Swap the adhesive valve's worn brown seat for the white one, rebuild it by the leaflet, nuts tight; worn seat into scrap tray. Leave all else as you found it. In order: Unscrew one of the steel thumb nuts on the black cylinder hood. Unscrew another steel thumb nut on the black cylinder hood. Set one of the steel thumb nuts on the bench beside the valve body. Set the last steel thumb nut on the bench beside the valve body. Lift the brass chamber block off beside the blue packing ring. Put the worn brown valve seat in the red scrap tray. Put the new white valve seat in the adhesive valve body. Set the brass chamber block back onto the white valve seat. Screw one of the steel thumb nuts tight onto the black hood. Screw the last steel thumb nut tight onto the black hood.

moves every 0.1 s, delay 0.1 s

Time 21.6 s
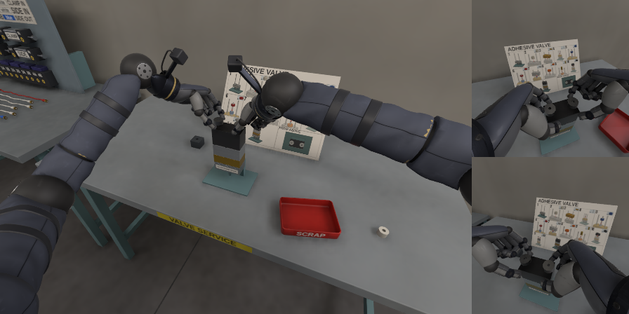C539 R501577378448582524541500591024t514522624i514577626m507544574r490540566l478539560e579545294 L485576385553582477460500408024t516478624i515422626m507457575r490460566l479462559e408579318 E516539

R495499516i501490499 L497500517i500512499
R512499534i501490499 L514499535i501511499
R523501525i500498500 L523501525i500501499
R521502506i499502500 L521501505i500498500
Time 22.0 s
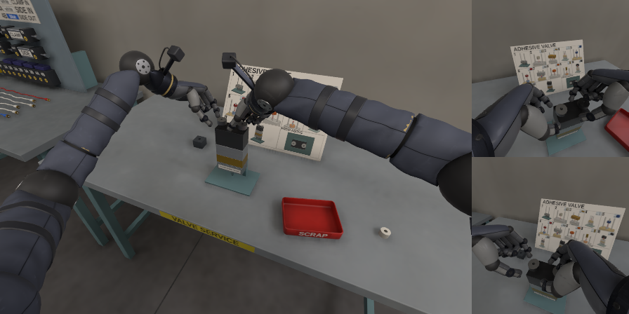C538 R501576386448582523540499592020t514521624i516570625m507544574r490540566l478539560e575546297 L485576392553581477460500408020t515479624i515431625m507457575r490460566l479462559e415577322 E516539

R518499496 L517499495i500497500
R522498498t495505499i500502500 L522501497t505495500
R525500504t494506499 L527502503t508494500
R524500504t494510499 L524502501t511489500
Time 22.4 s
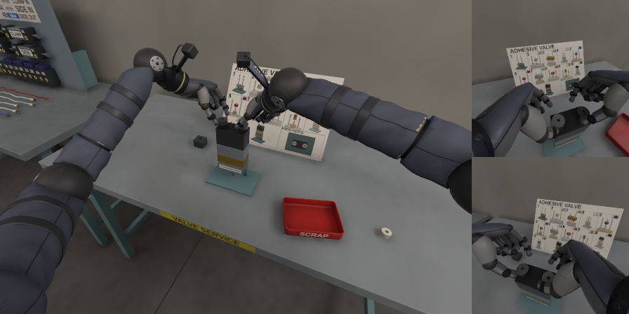C538 R507577386448582523540500592028t519514625i515571625m507544575r490540566l478539560e581547295 L492576393553582477460500408030t507487624i515429625m507457575r490460566l479462559e421577324 E516539

R511501484t494517498e517502494 L508502482501500500500t511480500
R493502467t497519498 L490502467t506480499e468510484
R478500475t501504500 L479500476t500496500
R477496493t502497501 L477497493t497503500
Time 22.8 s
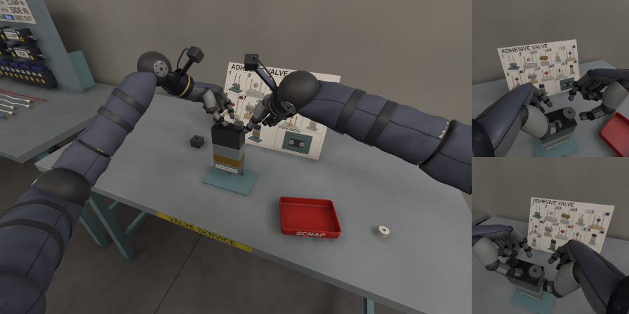C539 R509577379447582523540500592018t512525623i515572625m507544575r490540566l478539560e584547291 L493576385552582477460500409018t519475624i515428625m507457575r490460566l479462559e413579320 E516539

R480500503t503495501 L481500502499500500500t496506500
R480501502 L482502503t497504500
R479501496i501495500 L479501498
R481499495i501493500 L481500498i499508499
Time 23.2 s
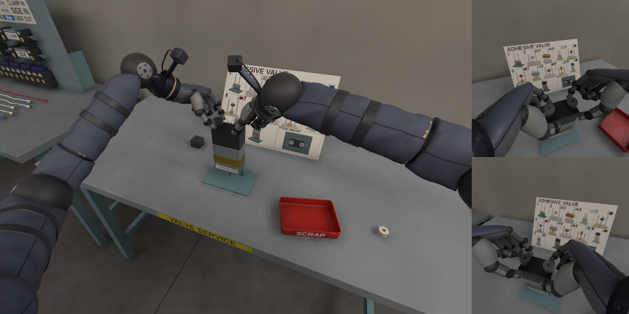C539 R501577378448582523541500591024t515522624i514577625m507544574r490540566l478539560e579546294 L486576384553582477460500409024t516478624i516422626m507457575r490460566l479462559e408579318 E516539

R495499516i501491500 L496500517i500512499
R512499534i501491499 L514499534i501511499
R522501525i500498500 L523500525i500501500
R521501506i500502500 L521501506i500498500
